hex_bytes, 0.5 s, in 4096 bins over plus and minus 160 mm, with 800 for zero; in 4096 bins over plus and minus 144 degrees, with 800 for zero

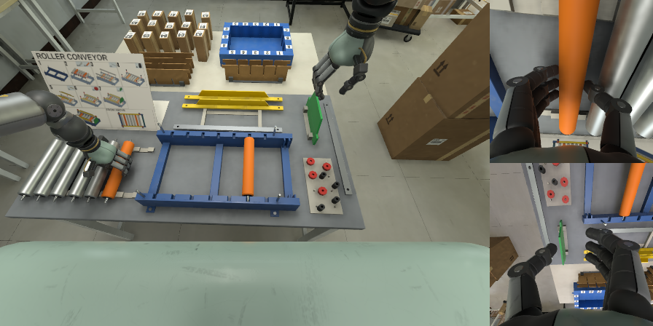R 241 359 442, 0 100 1, -100 0 0, 45, tips 0 -32 145, 23 31 146, 0 31 146, -23 31 146. L -483 646 348, 0 100 0, -100 0 3, 36, tips 0 27 145, 23 -26 146, 0 -26 146, -23 -26 146. Base. Head 0 60. Camera 679, 0 87 50, 100 0 0

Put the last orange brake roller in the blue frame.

7FE805800800800800A3D8008008008008008008008008008008008007F7781575800800800D778007D27F880082E7FA8008277F28008277F2800800800800800
